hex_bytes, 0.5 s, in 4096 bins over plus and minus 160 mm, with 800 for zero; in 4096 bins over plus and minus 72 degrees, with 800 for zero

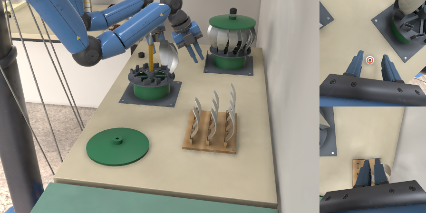R 129 551 1312, 43 90 7, 89 -44 11, 13. L -13 648 1632, 26 86 -43, -85 -1 -52, 46. Base. Camera 750, -1 50 87, 100 1 0

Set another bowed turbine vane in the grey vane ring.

391AF0A787FF741966DBA800800800800800800837800800800
